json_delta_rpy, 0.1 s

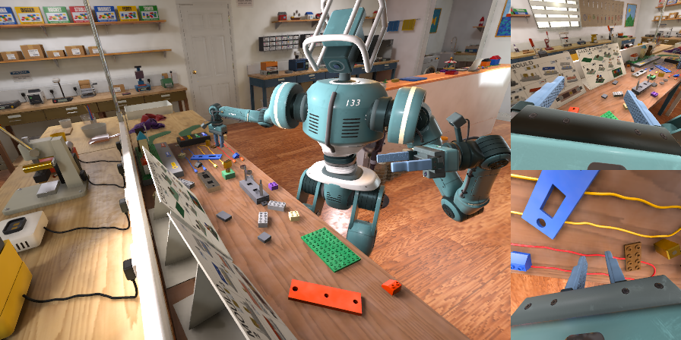R -70 -730 37, 0 -1 -100, -11 -99 1, 33. L 348 219 302, 44 -89 -12, -88 -40 -27, 110. Base. Camera 983 290 583, -72 -53 -45, -57 82 -6

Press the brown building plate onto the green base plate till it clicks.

{"right": {"position": {"x": -7.1, "y": 1.0, "z": 16.4}, "rotation": {"roll": -0.4, "pitch": -0.4, "yaw": -0.1}, "grip": 0.34}}
